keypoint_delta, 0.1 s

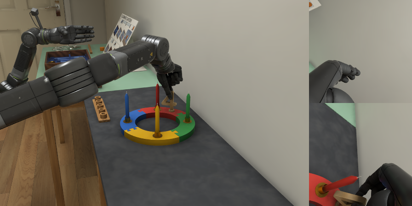R 55 369 987, 26 97 0, 20 -5 98, 2, tips 16 35 124, 16 59 126, 7 45 63, -10 43 56, -22 42 51. L -301 183 1205, 72 -9 -69, -69 1 -72, 96, tips 15 12 123, 21 -106 124, 4 -106 125, -13 -107 122, -28 -104 102. Camera 1255, 0 38 93, 100 0 0

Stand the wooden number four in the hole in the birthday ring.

R500501500500500495502500504t500498500i500502500m500500500r500500500l501499501 L500500500500500500500500500
